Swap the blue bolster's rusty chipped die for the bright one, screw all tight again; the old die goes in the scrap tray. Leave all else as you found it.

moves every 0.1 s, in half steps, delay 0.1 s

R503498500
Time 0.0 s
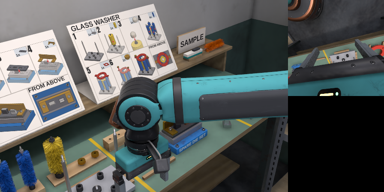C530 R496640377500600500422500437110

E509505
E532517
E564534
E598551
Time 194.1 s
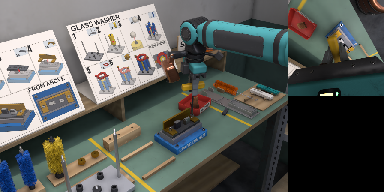C530 R540647499500600500513500401019

R502500498500626500500
R502500498500626500500
R501500497499626498500
R501500497499628498500
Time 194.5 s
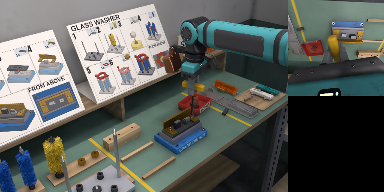C530 R540647499499600500436500423019

R501500499499628499500
R501500498500626500500
R501500498500626500500
R500500498500626498500
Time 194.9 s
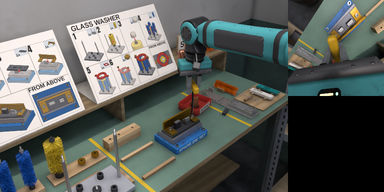C530 R540647499499600500400499494019

R500500498498628498500
R501500498498626501500
R501500497500626500500
R500500497500626500500
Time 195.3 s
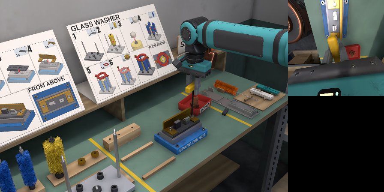C530 R540647499500600500428499569019

R501500498498628499500
R501500498497628501500
R502500499498626501500
R502500498500626500500
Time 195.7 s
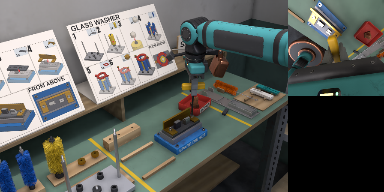C530 R540647499500600500492500600019

R502498498500618500500
R501492497500580500500
R502484499498528501500
R502482499498460501500
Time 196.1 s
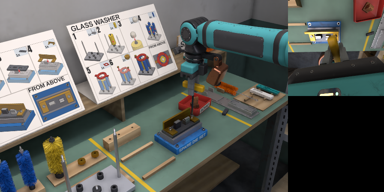C530 R540646499500600500562500579019

R502488499500408500500
R502496499500380500500
R501498497502374499500
R500496498502374500500
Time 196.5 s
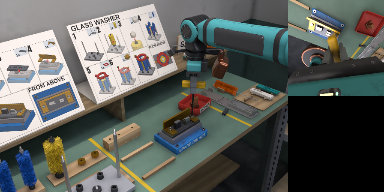C530 R540645500500600499510501600019

R500496498502372500500
R500496498500372500500
R501498498500372500500
R501498498500374500500
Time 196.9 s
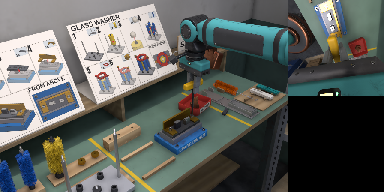C530 R540645499500600500433500575019

R500498497501374501500
R501498497501374502500
R501496497500372500500
R502496498500372500500
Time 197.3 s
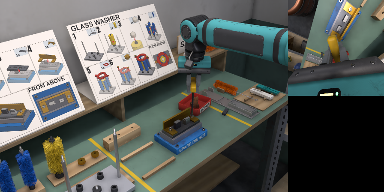C530 R540645499500600500401500512019

R502496498500374500500
R502498499499374502500
R501498498499374502500
R501498498500372500500
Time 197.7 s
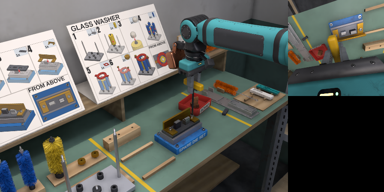C530 R540645499500600500423500436019

R500496497500372500500
R501496497500372500500
R501496498500374500500
R502498498500374500500
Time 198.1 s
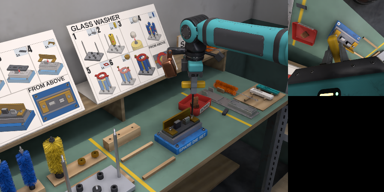C530 R540645499500600500506500400019

R502498498500374500500
R503500499500372500500
R503500499500372500500
R501500499500372500500
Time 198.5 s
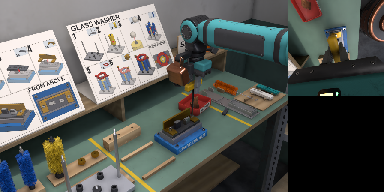C530 R540645499500600500570500429019

R500500500500382500500
R500504500500422500500
R502508500500470500500
R502508498
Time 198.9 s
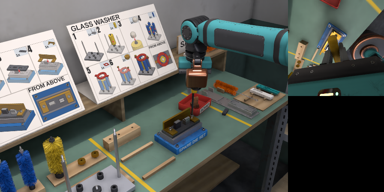C530 R540646499499600500600501494019

R502504498500502498500
hold
hold
R502500498
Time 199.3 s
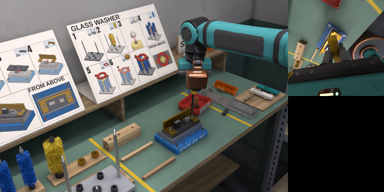C530 R540647499500600500600500495019

R502500498500508500500
R502500498500546500500
R500500498500590500500
R500500498500618498500
R501500497499626498500
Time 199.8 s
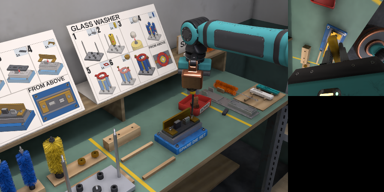C530 R540647499499600500598501478019

R501500497500626500500
R503500497500628500500
R502500497500628500500
R502500496500628500500
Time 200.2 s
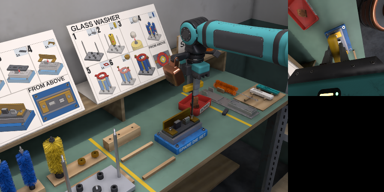C530 R540647499500600500552500415019

R501500496500626500500
R500500498500626500500
R502500498500628500500
R501500497500628500500
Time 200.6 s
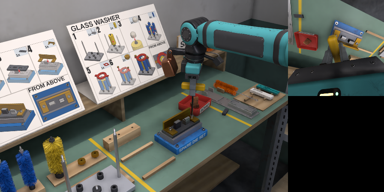C530 R540647499500600500464500407019

R502500499500628500500
R501500499499626499500
R501500498498626499500
R501500498498626499500
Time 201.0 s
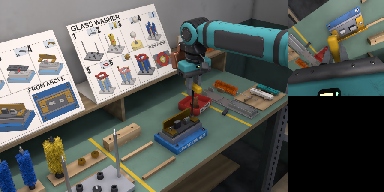C530 R540647499500600500407500464019

R500500498500628500500
R500500498500628500500
R501500498500626498500
R501500497500626500500
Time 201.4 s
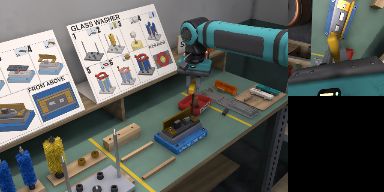C530 R540647499500600500410499544019

R502500499498626501500
R501500498499626502500
R501500498498626499500
R501500498498628499500
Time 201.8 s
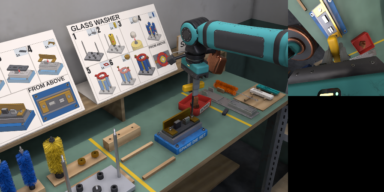C530 R540647499500600501461499592019

R502500498498628500500
R502498498498618500500
R501492497500578500500
R502484499500526500500
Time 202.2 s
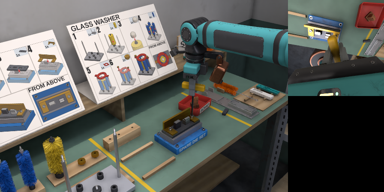C530 R540647499500600500541500591019

R502484499500460500500
R502488499498410501500
R502496499500382500500
R501496497500374500500
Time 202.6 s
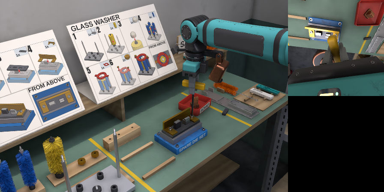C530 R540645499500600500538500592019

R502496498502374500500
R500496498502372500500
R500498498500372500500
R501498498500372500500
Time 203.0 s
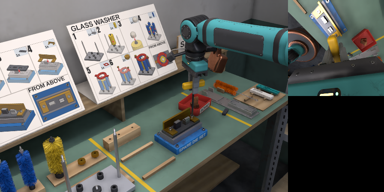C530 R540645500500600500459500591019

R500498497500374500500
R500496497501374501500
R501496497501374502500
R501496497501372502500
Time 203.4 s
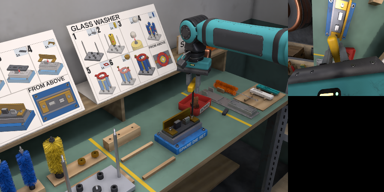C530 R540645499500600500405500532019

R502498498500372500500
R502498498500372500500
R503498499500374500500
R501496498499374502500
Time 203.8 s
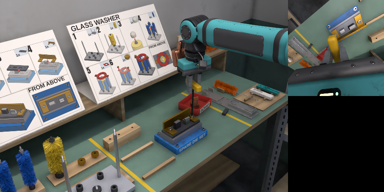C530 R540645499500600500408500461019

R501496498500374500500
R502498499500374500500
R501498497500374500500
R501498498500372500500
